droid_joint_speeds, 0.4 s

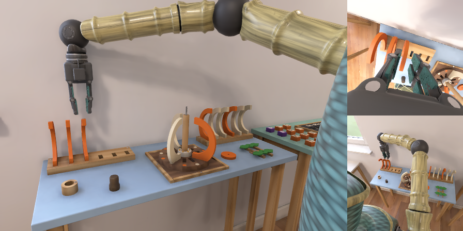R joints 114 3 65 66 -58 -81 64, 846 156 196, -2 -2 -100, -16 -99 2, 28. Torso joints 511. Camera 106 321 348, 78 -58 -24, -59 -81 3

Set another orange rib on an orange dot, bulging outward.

[-0.01, -0.01, 0.00, -0.01, 0.00, 0.01, -0.02, 0.75, -0.001]
